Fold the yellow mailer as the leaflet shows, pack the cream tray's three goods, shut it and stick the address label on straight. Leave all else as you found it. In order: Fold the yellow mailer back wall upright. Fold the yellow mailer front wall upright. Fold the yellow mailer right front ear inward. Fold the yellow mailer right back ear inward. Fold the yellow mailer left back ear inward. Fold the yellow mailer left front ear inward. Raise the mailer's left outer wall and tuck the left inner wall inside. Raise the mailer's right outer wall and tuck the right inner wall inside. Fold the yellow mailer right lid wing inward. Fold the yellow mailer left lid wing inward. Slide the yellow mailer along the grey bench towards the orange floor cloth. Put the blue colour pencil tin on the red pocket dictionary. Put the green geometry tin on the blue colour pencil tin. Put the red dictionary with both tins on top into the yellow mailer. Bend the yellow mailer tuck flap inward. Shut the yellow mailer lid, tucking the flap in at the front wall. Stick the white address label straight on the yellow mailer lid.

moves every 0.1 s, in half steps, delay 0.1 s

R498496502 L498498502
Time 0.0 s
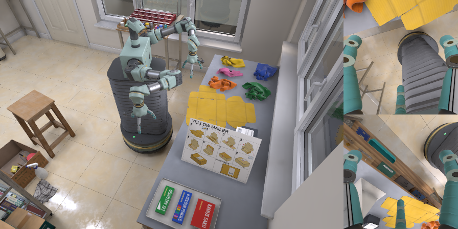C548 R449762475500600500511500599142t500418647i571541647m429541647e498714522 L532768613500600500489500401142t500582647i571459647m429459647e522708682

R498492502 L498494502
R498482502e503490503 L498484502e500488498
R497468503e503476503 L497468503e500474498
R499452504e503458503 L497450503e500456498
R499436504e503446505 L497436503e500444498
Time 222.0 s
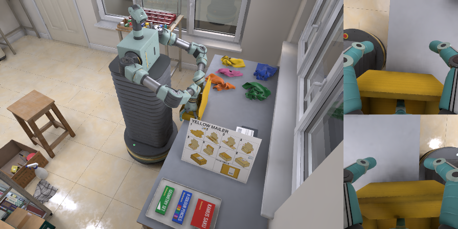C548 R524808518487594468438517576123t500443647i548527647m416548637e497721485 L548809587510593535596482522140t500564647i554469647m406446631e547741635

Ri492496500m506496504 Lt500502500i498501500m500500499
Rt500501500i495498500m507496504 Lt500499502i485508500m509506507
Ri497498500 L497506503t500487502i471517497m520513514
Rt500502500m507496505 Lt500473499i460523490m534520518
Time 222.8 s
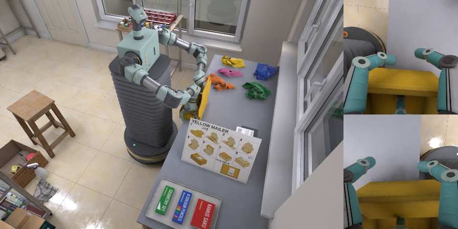C548 R524808518488594469438517576115t500442647i537521646m417548638e497721485 L548808585509594533596483522078t500535646i513492639m422455641e547741635

Ri499499500m510495506 L501514513513500497500t500529502i540477507m506503502
Lt500533503m507504498
Rt500501500i498499500m510495506
Rt500502500 Lm501502497
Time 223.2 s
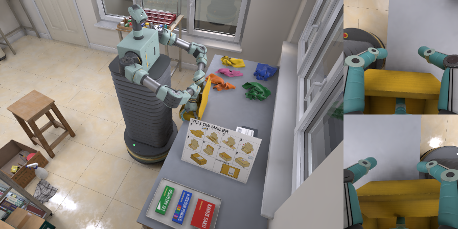C548 R525808519488594469437517576112t500443647i536520646m418547639e497721485 L548808586510593534596482522090t500552647i540477648m448469648e547741635

Rm510494506
Lm501501500
Rt500501500i499499500m510494506
Rm511494506 Lm501501502
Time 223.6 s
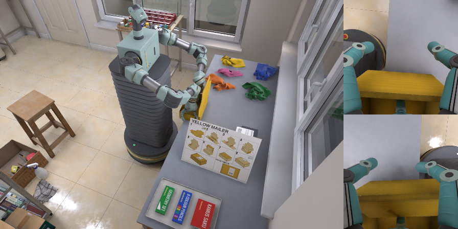C548 R525808519488594470437517576109t500445647i534519646m419547640e497721485 L548809587510593536596481522107t500562647i553469646m447470644e547741634

Ri499499500 L499506506m501501503
Rt500501499m511494506
Lm501501503
Rt500501500i499500500
Rt500501500m512493506
Lm500500502
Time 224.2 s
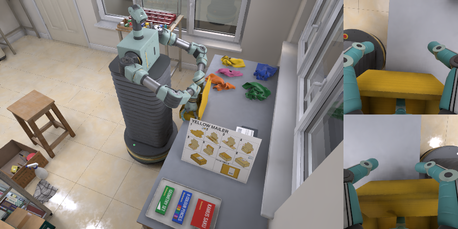C548 R525808519488594470438517576107t500447647i533519646m419547640e497721485 L548808586510593535596481522106t500562647i553469646m448470646e547741634

Rm512493507 Lm499500502
hold
Ri499499500
hold
Lm498500501
hold
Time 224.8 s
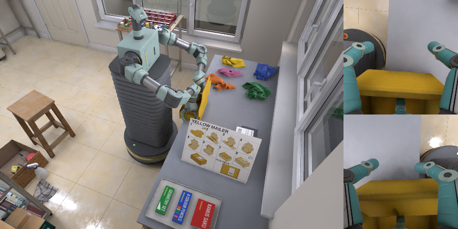C548 R525808519488595470437517576104t500447647i532518646m420546641e497721485 L548808586510593535596481522106t500562647i553469646m448470647e547741634

hold
Lm497500501
hold
Lm497499500
Lm496499500
hold
hold
hold
hold
hold
Lm496499501
hold
hold
Lm495499500
hold
hold
hold
hold
hold
Lm495498501
hold
hold
hold
Lm494498501
hold
hold
hold
hold
hold
Lm493498500
hold
hold
hold
Lm493498499
hold
hold
Lm493498500
hold
hold
hold
hold
hold
hold
hold
Lm493498501
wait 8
Lm492497500
hold
hold
hold
hold
